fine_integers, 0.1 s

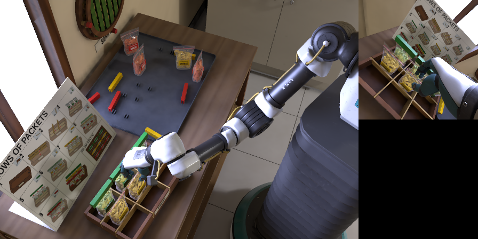R 548 -424 935, 4 1 -100, 51 -86 1, 22, tips 17 31 124, 21 69 125, 5 66 122, -10 40 66, -22 39 60. Base. Camera 844 70 2044, -41 -41 -82, -72 70 0
54784,-42435,93533,-30274,-8316,-696,2207,1671,3078,12382,2123,6948,12470,495,6622,12244,-958,4039,6565,-2156,3893,5985,0,0,0

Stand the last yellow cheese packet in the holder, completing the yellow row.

54816,-42470,95930,-30264,-8314,-692,3020,1567,2386,12382,2323,6948,12470,576,6900,12413,-961,4041,6566,-2140,3894,5996,3,2,0
